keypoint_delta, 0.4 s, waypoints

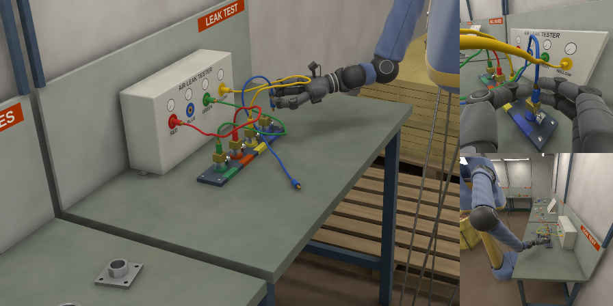R 76 731 1841, -97 14 -19, -20 -5 98, 7, tips 0 -17 158, 15 11 160, -15 15 160. Base. Camera 852, -3 44 90, 100 7 0

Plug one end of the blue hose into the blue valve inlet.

R468502493500501508502502494t500509495i500492496m500492496 B500500500
